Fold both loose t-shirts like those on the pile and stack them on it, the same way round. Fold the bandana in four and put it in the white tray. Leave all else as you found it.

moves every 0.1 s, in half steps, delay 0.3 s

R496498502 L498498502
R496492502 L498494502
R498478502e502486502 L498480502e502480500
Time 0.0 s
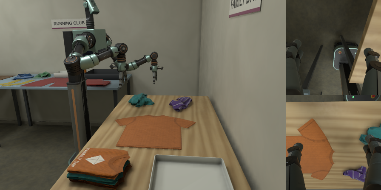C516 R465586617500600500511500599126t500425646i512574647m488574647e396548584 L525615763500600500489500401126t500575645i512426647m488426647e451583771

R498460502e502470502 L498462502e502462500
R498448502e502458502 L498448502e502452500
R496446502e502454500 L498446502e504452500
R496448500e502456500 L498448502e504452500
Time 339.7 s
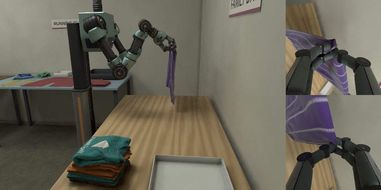C516 R548530608576562518565429472000t500497642i512505644m488505645e463562603 L553530698574563474556422471000t500503641i512493644m488493644e469562713

B500500495
B499500483
B499501468
B498502454
R496496498 B498502444
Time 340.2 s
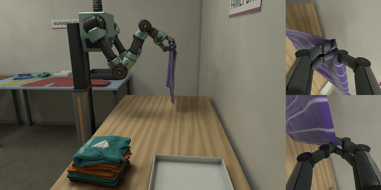C516 R548530608576562518565429472000t500497642i512505644m488505645e463562603 L553530697574563474556422471000t500503641i512493644m488493644e469562713

B498502435
B498502428
B498502423
B497502423
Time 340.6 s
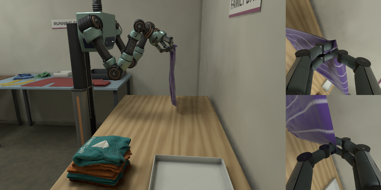C516 R540530592578562508561429464000t500497642i512505644m488505644e455561598 L556530681570563465552422464000t500503641i512493644m488493644e475562706

B497502425
B498502430
B498502438
B498502448
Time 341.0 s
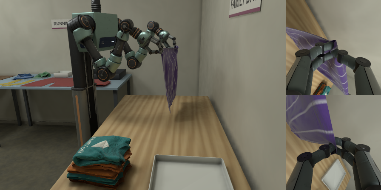C516 R522530567578562491551429452000t500497642i512505644m488505644e440561591 L556530650561563451543422454000t500503641i512493644m488493644e482562692

B498502460
B499501474
B500500488
hold
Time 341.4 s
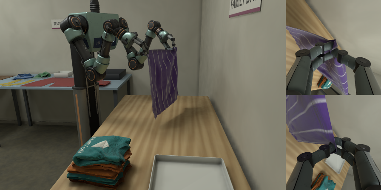C516 R501530549575562477542429443000t500497642i512505644m488505644e426561588 L551530624551563441534422447000t500503641i512493644m488493644e486562680

hold
hold
R498498502
hold
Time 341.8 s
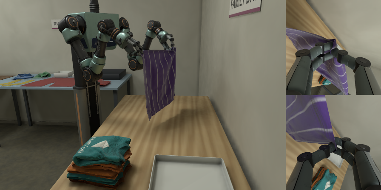C516 R496530545574562474539429441000t500497642i512506645m488505644e422561587 L549530618548563438531422445000t500503641i512493644m488493644e487562676

hold
hold
hold
hold
